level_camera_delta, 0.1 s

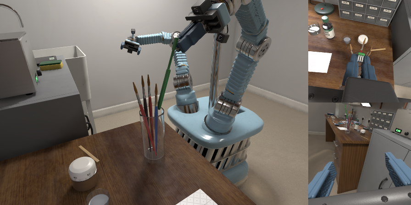R -156 230 1251, 2 7 -100, -93 -37 -5, 94. L 61 86 495, -72 53 -45, -50 5 87, 11. Camera 391, -2 43 90, 100 5 0

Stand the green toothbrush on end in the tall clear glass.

R500500500500500500500 L488520492502500497489
